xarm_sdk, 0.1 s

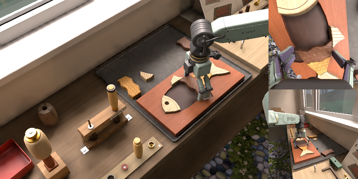R 613 77 34, 0 0 -100, 100 10 0, 112. Base. Camera -25 446 876, 63 -14 -76, -29 -95 -7
arm.set_servo_cartesian([612.5, 76.6, 34.5, 179.8, -0.2, 95.6])
arm.set_gripper_position(791)
base.move(0.0, 0.0, 0.0)

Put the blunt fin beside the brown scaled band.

arm.set_servo_cartesian([612.5, 76.7, 34.6, 179.9, -0.1, 95.6])
arm.set_gripper_position(800)
base.move(-0.2, 0.0, 0.0)
